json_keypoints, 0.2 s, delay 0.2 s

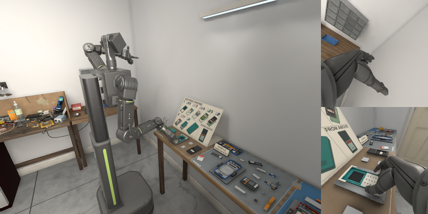R 406 -246 791, 61 -2 -79, -3 -100 0, 30, tips 13 10 104, 12 68 105, 5 36 63, -8 33 55, -18 33 50. L 420 445 1371, 96 17 -22, 23 -92 31, 81, tips 13 10 103, 18 -89 104, 3 -90 105, -11 -90 102, -24 -88 86. Base. Camera -239 -1043 1439, 50 79 -35, 84 -55 -3
{"right": {"points": [333.0, -244.3, 886.4, 406.5, -221.2, 791.1, 405.2, -271.1, 791.1], "thumb": [12.5, 9.8, 104.5], "index": [12.5, 68.5, 105.1], "middle": [5.2, 36.3, 62.7], "ring": [-8.0, 33.3, 55.3], "little": [-18.0, 33.3, 49.7]}, "left": {"points": [304.4, 425.1, 1397.3, 431.4, 399.1, 1386.5, 407.9, 491.9, 1355.5], "thumb": [12.7, 10.3, 103.3], "index": [17.7, -89.0, 104.3], "middle": [3.3, -89.5, 105.2], "ring": [-10.5, -90.1, 102.1], "little": [-23.6, -87.9, 85.7]}, "base": [0.0, 0.0, 0.000]}

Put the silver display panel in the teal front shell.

{"right": {"points": [308.0, -244.3, 908.2, 381.5, -221.1, 812.8, 380.2, -271.3, 812.8], "thumb": [12.7, 9.7, 104.5], "index": [12.5, 68.7, 105.1], "middle": [5.2, 36.4, 62.8], "ring": [-8.0, 33.6, 54.9], "little": [-17.8, 33.4, 49.2]}, "left": {"points": [304.2, 425.2, 1397.3, 431.2, 399.2, 1386.5, 407.8, 492.0, 1355.5]}}
